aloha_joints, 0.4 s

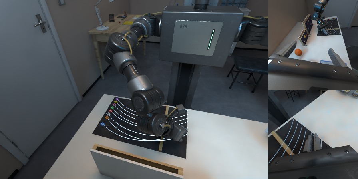R joints 93 7 -119 66 -39 60 -157, 517 14 20, -54 54 -65, 62 77 14, 7. L joints 76 74 -60 96 -53 42 -145, 541 363 231, 31 -86 -40, -90 -12 -43, 110. Torso joints 583. Base. Camera 921 -41 529, -73 -28 -62, -33 94 -4
[1.334, 1.292, -1.047, 1.679, -0.918, 0.740, -2.525, 1.00, 1.620, 0.119, -2.076, 1.146, -0.678, 1.045, -2.738, 0.07, 0.583, 0.000, 0.000, 0.000]

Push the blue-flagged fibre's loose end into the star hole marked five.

[1.334, 1.292, -1.047, 1.679, -0.918, 0.740, -2.525, 1.00, 1.620, 0.115, -2.080, 1.140, -0.677, 1.051, -2.741, 0.00, 0.583, 0.000, 0.000, 0.000]
